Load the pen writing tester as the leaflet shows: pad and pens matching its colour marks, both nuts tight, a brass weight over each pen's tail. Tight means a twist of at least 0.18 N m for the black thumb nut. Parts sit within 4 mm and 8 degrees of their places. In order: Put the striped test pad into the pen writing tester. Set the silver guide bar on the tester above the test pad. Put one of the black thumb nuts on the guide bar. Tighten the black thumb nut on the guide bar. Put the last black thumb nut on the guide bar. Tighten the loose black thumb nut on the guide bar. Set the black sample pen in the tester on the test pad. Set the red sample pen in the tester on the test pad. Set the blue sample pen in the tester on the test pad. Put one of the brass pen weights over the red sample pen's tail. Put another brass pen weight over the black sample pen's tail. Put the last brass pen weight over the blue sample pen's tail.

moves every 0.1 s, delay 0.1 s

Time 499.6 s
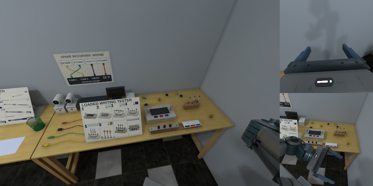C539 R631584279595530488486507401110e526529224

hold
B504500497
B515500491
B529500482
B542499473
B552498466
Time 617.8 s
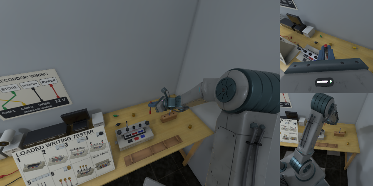C539 R510640383433556549558499581008e556540298

R453502472500494501500
R455505473500492500500e483498500
R458509475500490500500
R468513481500490500500
R484517490500493500500
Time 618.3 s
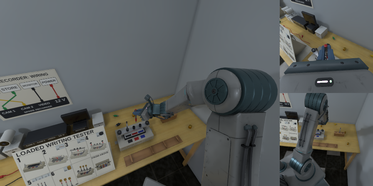C539 R489644372427556539546499589008e549540299

R495514497
R499507499
hold
hold
hold
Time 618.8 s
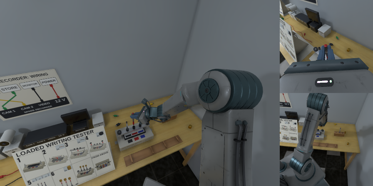C539 R488648371426556537543499590008e549543302

R500502501
R501504501
R501505501
R501506500500500501500
R500509500
R500512500
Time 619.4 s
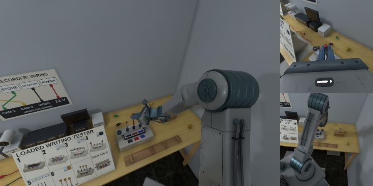C539 R488651371425555536543499590008e549545305

R500514500
R500516500
R500519500
R500521500
R501519500
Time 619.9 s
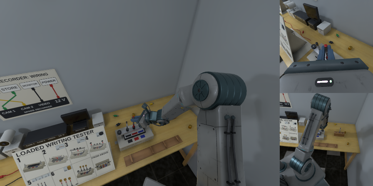C539 R488659371425555536543499590008e549551312

R501514500
R500508500
R500503500
hold
hold
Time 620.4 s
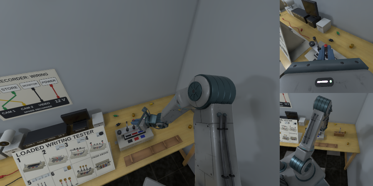C539 R488665371425555536543499590008e549553315

R500500500500500499524
hold
R500500500
hold
R503495498
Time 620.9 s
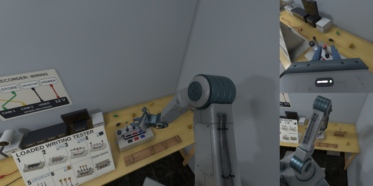C539 R488665371425556536543499590032e549553314

R509486496
R513480495500501500500
R514478496500503501500
R521480503500505501500
R533485513500508500500
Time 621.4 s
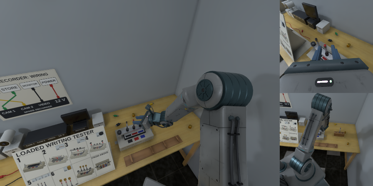C539 R496655370427555540547499588032e552546306

R544490519500509500500
R548494521500508500500
R549496522500507500500
R548498521500505500500
R548500521500505500500
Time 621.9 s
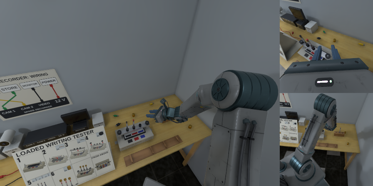C539 R524652382433555550560499580032e561545304

R548500521500505501500
R548501521500505501500
R549503521500506500500
R548506522500507500500
R548509521500508500500
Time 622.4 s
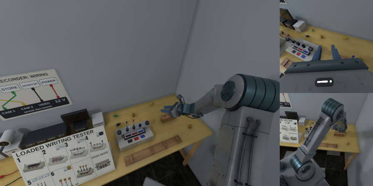C539 R550654393439555557568500573032e571551307

R546516520501509500500
R544523519501510500500
R536530517500510500500
R526536512500511500500
R513535509501509500500
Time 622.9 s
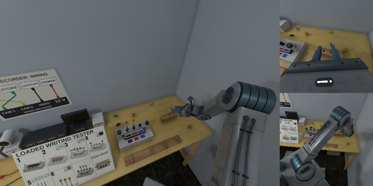C539 R569669401450555567580500560032e580563314

R501525510501505500500e501519514
R496514509
R496505504500501500500
hold
hold
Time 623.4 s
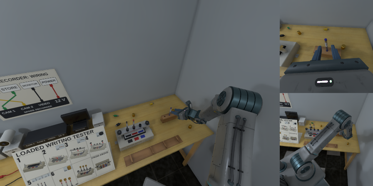C539 R569674404452554569582499557032e580568319

R500500500
R498503503500500500496
R494507509
R490509512
R491508512
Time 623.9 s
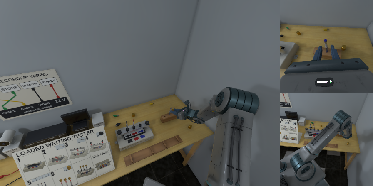C539 R566677407452554569582499557028e580571321

R492506511
R492505510
R494504508
hold
R500500501
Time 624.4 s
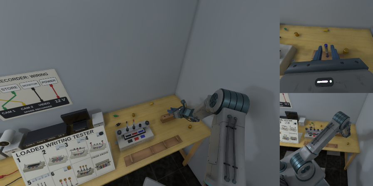C539 R563679412452554569582499557028e578574323

hold
hold
R500500500500500500472
hold
hold
hold
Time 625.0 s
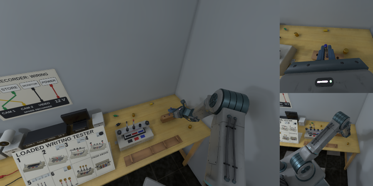C539 R563679412452554569582499557008e578575324

R500494499
R500483499
R500474500
R500471500
R500470499500499500500
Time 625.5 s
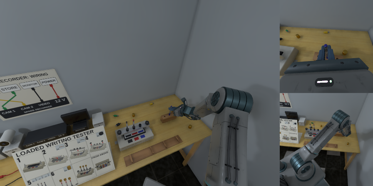C539 R563671412453554570582499557008e577568320

R499468499500498500500
R495463497500495500500
R488458493500492500500
R479458487500489500500
R468463481500488500500
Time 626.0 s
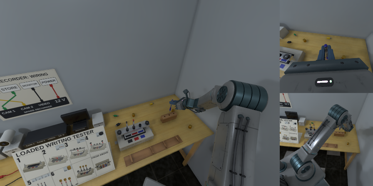C539 R559651409447554565577499564008e572555311

R459473477500489500500
R455482474500490500500
R454488473500491500500
R453494473499492500500e481486489
R453498472499493501500
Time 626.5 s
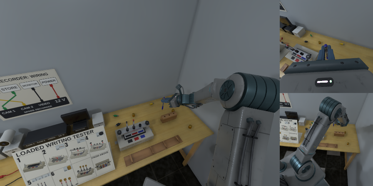C539 R536640397436554554564499577008e563545303

R453500472500494501500
R454501473500494500500
R453502473500493500500
R455505473500492500500
R458509474500490500500
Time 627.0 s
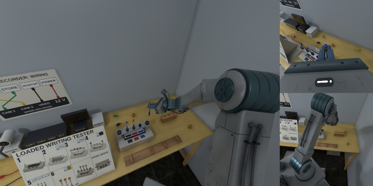C539 R510640382429554546554499584008e555541299

R469513480500491500500
R483517490500493500500
R495514497
R500507500
hold
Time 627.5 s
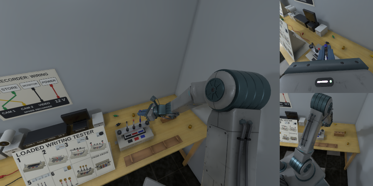C539 R499647375424554537543499590008e554544304

hold
hold
R499499499
R499500499
R500502500
R500505500
